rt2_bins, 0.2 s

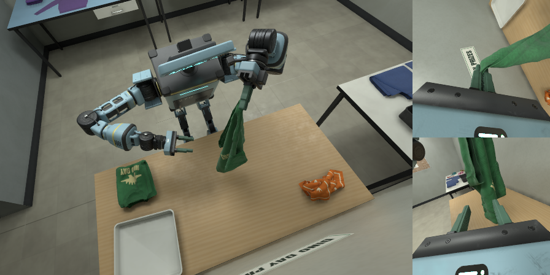R 484 -121 327, 38 91 -16, 92 -39 -1, 50. L 586 71 645, 65 -57 -50, -16 55 -82, 3. Base. Camera 917 -139 1131, -48 11 -87, 34 94 -7

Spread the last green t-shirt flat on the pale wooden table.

0 133 142 132 123 129 130 138 131 129 128 128 128 110 255 128 128 128
